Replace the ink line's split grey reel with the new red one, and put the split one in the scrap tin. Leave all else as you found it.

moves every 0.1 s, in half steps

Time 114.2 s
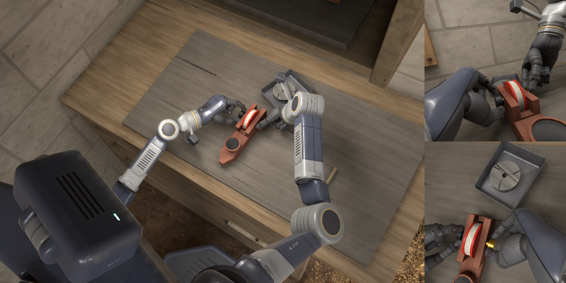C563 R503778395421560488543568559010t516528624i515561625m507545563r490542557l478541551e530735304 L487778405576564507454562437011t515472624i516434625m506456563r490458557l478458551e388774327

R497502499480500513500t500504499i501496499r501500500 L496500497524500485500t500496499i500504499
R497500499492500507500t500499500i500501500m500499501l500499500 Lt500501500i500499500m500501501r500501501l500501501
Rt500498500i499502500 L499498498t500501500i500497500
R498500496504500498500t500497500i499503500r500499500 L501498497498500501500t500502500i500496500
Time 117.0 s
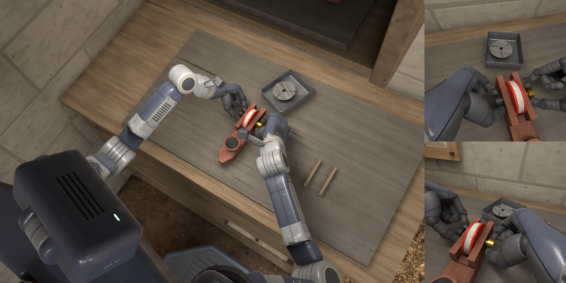C563 R503778395459581542559488580010t516527624i515561625m507544567r490540560l479540554e528756275 L487778406537581454442482420011t516472624i515434625m506457568r490460560l479460555e395758367

R506502506444500540500m500500497r500501497l500501498 L492498490553502459500t500488497m500500497r500500497l500500498
R506502506446500539500m500500497l500501498 L492498490553500459500
R506504506446500539500t500513497i502487496m500500497l500501498 L494498489551500460500m500500497r500499497l500499498
R505504504450500537500m500501498r500501499 L495500491549500464500
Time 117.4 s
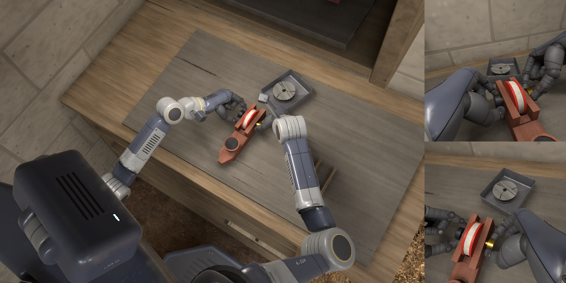C563 R503778395436576509555538575011t516526624i516560625m507544564r490541557l478541552e535741291 L487778406561578486443531424011t515472624i515434625m507457565r490459557l479459552e389771343

R503502505454500532500 L493502492545500466500e492520415
R502502504457500530500 L494502494542500468500m500499499r500499499l500499499e494512430
R502502504463500527500t501511497i502491497m500501499r499501499l500501499 L495502496539500472500
R501502502471500523500t501506499i501494499r500501499 L495500496533498477500t501491498i501509498
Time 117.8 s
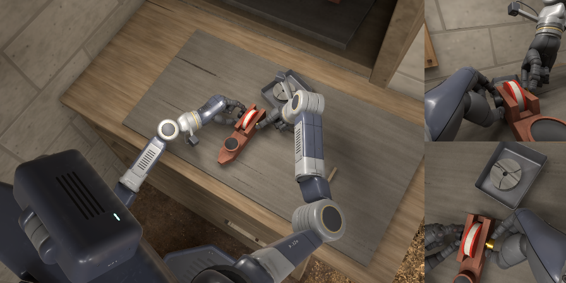C563 R503778395420559487542570558011t515526624i516561625m507545563r490542556l478541551e531733305 L487778405577563508454564438012t515472624i515435625m507456563r490458556l478458551e389774326

R500500500483500511500t500501500i500498500m500499500r501500500l500500501 L496500497518498488500t500498500i500502500m500501500l500501500
R499498498495500503500t500499500i499500500m500499501r500499501l500499501 L499498498507500496500t500501500i500499500m500501501r500501500l500501501
Rt500497500i500501499 Lt500502500i500497500
R500500496t500496500i500503499 Lt500502500i500496500
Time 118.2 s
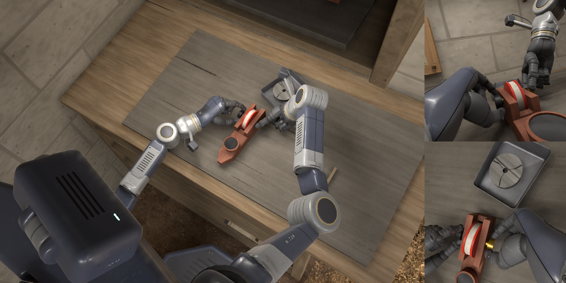C563 R503778395418555485540574555014t515524624i515563625m507544563r490541557l478541552e528730309 L486778406579560512457569441016t515475624i515433626m507457564r490459556l478459552e390774323

Rt500494500i500506500m500500501r500500501 Lt500504500i500493500m500500501r500500501
Rt500497500i499510500m500499505r500498503l501499504 Lt500505500m500500505r500502503l501501504
Rt500499500i500507500m499500506r500499506l501499503 Lm500500506r500501505l501501503
Rt500501500m499500506 Lt500502500m500500506
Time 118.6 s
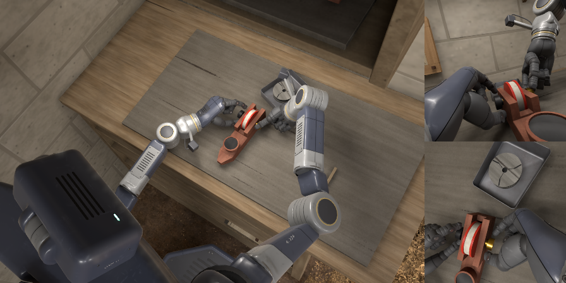C563 R503778395418556485540574555022t515521624i515572625m506544568r490540561l479540555e528731309 L486778406579560512457569441023t515480624i515427626m507457569r491460560l479460555e390774323

R499498498505500497500m500500506l501499503 L499498498495500503500m500500505r500501503l500500502
R498496496518500488500m500499504r500500502 L500496500483502511500r499499504
R499496494529502477500m500500502r500500502e529522452 L501494502472502520500
R497496490537502473500m500500501r500500502l500500502 L502494504463502527500m500499501r500499503l500500502e497492561
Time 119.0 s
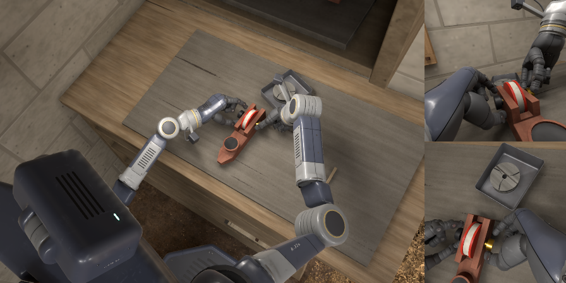C563 R503778395424564492547562563021t515521624i515572625m506543573r490540564l479539557e532734303 L487778406574567503451557434023t515480624i515426626m507457573r490460564l478460557e388774328

R494494489544502469500r500500502 L501496506455502534500e508488578
R492494490549502464500m500500501 L502496508450500539500l500500502
R492494489555502458500l500500501 L503496510443500542500
R490496490560502456500 L504498511440500544500l501500501
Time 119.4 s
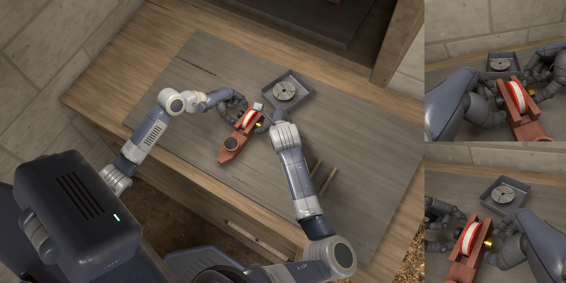C563 R503778394448581526560514579021t515521624i515572625m506543574r490540566l479539559e536743287 L487778407549582469439507421024t515480624i515426626m507456574r490460566l478460559e391769349

R488496491560502456500 L503498510443502545500
R488498491557502458500t500503500i499498500e444576431 L504500507444502544500t500497500i500504500l501501501
R491500491553502459500t500505500i500496500 L505500504447500541500t500495500i500506500
R493500492551500460500i500496500 L505502504450500539500i500506500
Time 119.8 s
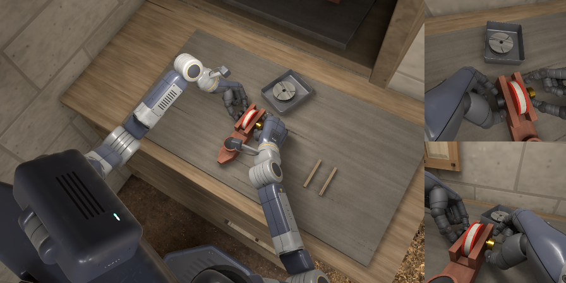C563 R502777394473575560557462573017t515525624i515570625m506543574r490540566l479539559e524760270 L487778407523573435445455430018t515477624i515431626m507456574r490460566l479461560e400753372

R493502492544500464500t500504500i500496500 L504502503456502536500t500496500i500506500
R494504494534502470500t500499500i500496500 L503502501467502527500t500496500i500506500
R498504496528502476500i500496500 L501504502473500522500t500496500i500506500
R498508496520500482500i500495500 L500502500481500515500t500499500i500503499
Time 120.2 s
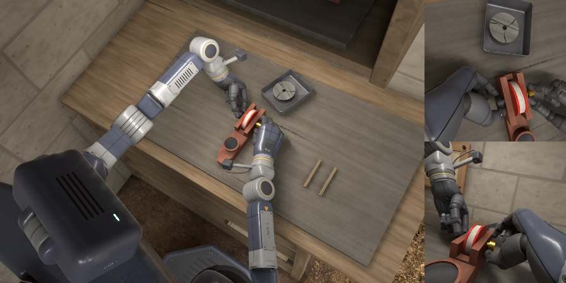C563 R501777394488562578547434559016t515524624i515565625m506543574r490540566l479539559e499772261 L487778407509557418456429445014t515474625i515435626m507456574r490460566l479461560e413740380

R499508494i500495500 L499500498492500507500t500494498i501508497m500500499r500500499l500500499
R500502496i500495500 Lt501488497i502514496m500500497r500500497l500500497
Rt500502500i500498500 Lt501485496i502515495l501500497
R502496499496500505500t501507499i501494498m500500499r500500499l500501499 L498498496507500496500i502514496m500500497r500500497
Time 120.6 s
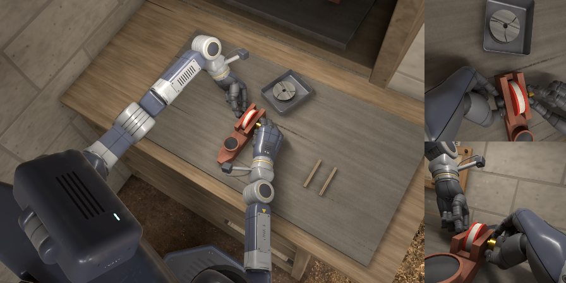C563 R501778394489561579545433558013t515525624i515563626m506543574r490540566l479539559e493773261 L487778407509556418457428446012t515473624i515436625m507456571r490460563l479461557e415738381

R503494501483500514500t501512497i502490496m500500497r500500497l501500497 L498498496518500488500i502515496m500500497r500500497l501499497
R505494502471500523500t501514496i502487495l501500497 L495496496529500477500m500500497e446546481
R505498502460500531500t501513497i501491497m500500497r500500497l501501497 L494494494540500469500m500500497r500500497l500500498
R506498503452500538500t501515497i501489497m500500497r500500497l501500497 L493496492548500462500m500500497r500500497l500500498
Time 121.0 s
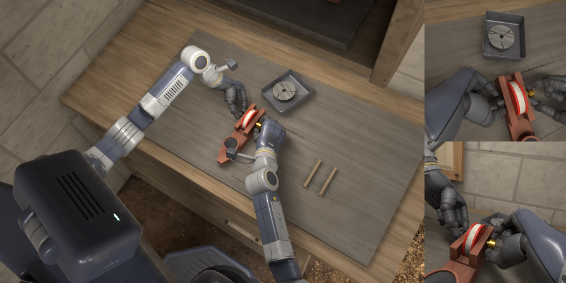C563 R502778394475574563556458571010t515527624i516561625m506543570r490540563l479540556e515766266 L487778407521572434445453431012t516474624i515436626m507456568r491460560l479461554e404748377

R506500503446500539500m500500497r500500497l500500498e616408573 L492496490550500459500
R507500505446500539500i502488496m500500497r500500497l500500498 L492498490550500459500m500500497r499499498l500499498
R508502507447500541500t500512497i502486496m500500497r500500497l500500498 L492500490550500459500
R508502507447500541500 L494500489550500459500m500500497
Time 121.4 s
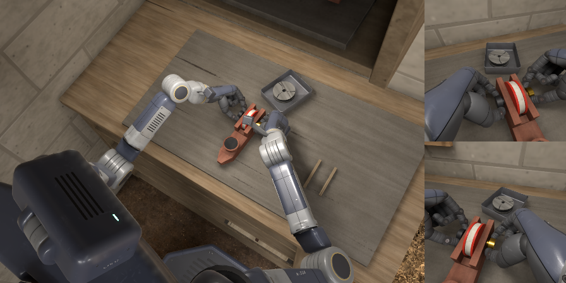C563 R502778395451582531562507579010t516527624i516561625m507544567r491540559l479539553e534748281 L487778406546582465438501422012t515473624i515436626m507456564r490459558l479460552e393763359

R506504506447500541500m500500497r500501498l500501498 L494502489553500459500m500499498r500499499l500499499
R506504506447500541500e505446571 L492502490551500460500
R505504504452500538500e494454567 L493504492548500462500
R503504505455500534500t499513496i502488495m500501498r499501499l500501499 L494504494544498464500r500499499l500499499
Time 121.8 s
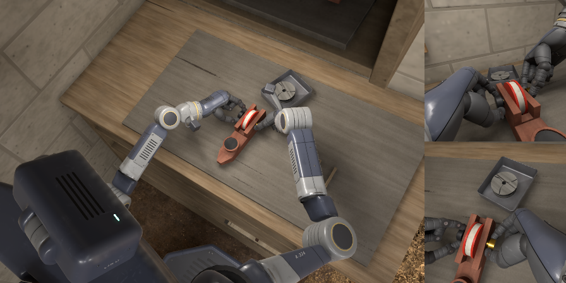C563 R503778395429570502553552567010t516527624i515561625m507544564r491541557l479540551e536736296 L486778406568573494445546431013t515473624i515436626m507455563r490459557l478459551e389773335

R502504504460500531500 L494504494539498467500
R501504502467500527500t500510497i502491497 L495506496535498472500t501488497i502513496
R500500500480500518500t500504499i500496499m500500501 L496504497523498483500t501495499i501505499
R499498498490500508500t501499500i500500501m500499501r501499501l500499501 L497502499510500492500t500501500i500499500r500501501l500501501
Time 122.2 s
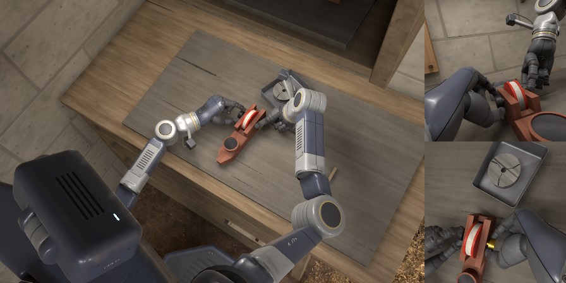C563 R503778395418555488542573554011t515527624i515562625m507544563r490541557l478541551e530731307 L486778406580560509455568442014t515474624i515436626m507455563r490458556l478458551e390774324

Rt501498500i500501500 L500500500504500498500t500502500i500498500
Rt501496501i500502500 L500500500t499503500i499497500
R496498497502500499500t500495500i500503499 Lt500503500i500496500
Rt499494500i499509500m500500504r500500502l501500502 Lt500506500i500492500m500501504r500500503l501500501
